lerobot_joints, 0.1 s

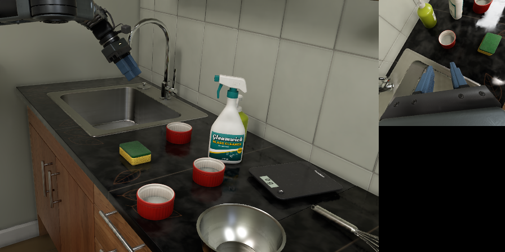R joints 100 102 -97 128 59 -89 -61, 635 -411 1051, 13 -61 -78, -99 -7 -11, 40. Torso joints 342. Camera -457 -1036 1370, 87 32 -37, 37 -92 8
{"j1.pos": 100.0, "j2.pos": 102.0, "j3.pos": -96.6, "j4.pos": 127.8, "j5.pos": 58.5, "j6.pos": -88.9, "j7.pos": -60.9, "grip.pos": 43, "t1.pos": 341.9}

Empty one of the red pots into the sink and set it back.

{"j1.pos": 100.4, "j2.pos": 100.3, "j3.pos": -101.0, "j4.pos": 121.6, "j5.pos": 53.4, "j6.pos": -82.8, "j7.pos": -68.5, "grip.pos": 43, "t1.pos": 341.7}
